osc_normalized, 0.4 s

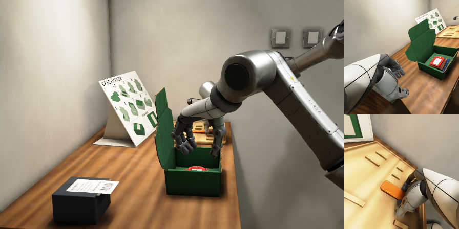R 591 -539 8, 0 -2 -100, -2 -100 2, 16, tips 16 28 122, 18 74 123, 6 47 75, -11 44 67. L 573 302 203, -3 -27 -96, -91 41 -9, 40, tips 14 -22 134, 25 -79 135, 7 -79 135, -11 -79 131. Base. Camera 538 1118 463, 12 -97 -22, -99 -13 -1

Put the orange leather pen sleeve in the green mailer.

[0.001, 0.003, 0.041, 0.000, 0.000, 0.000, 0.98, 0.000, 0.000, 0.000, -0.004, -0.011, 0.001, 0.006, 0.000, -0.017, 0.000, 0.007, -0.018, 0.000, 0.000, 0.000, 0.000, 0.000, 0.000, 0.22, 0.000, 0.000, 0.000, 0.000, 0.000, 0.000, 0.000, 0.000, 0.000, 0.000, 0.000, 0.000, 0.000, 0.000, 0.000]
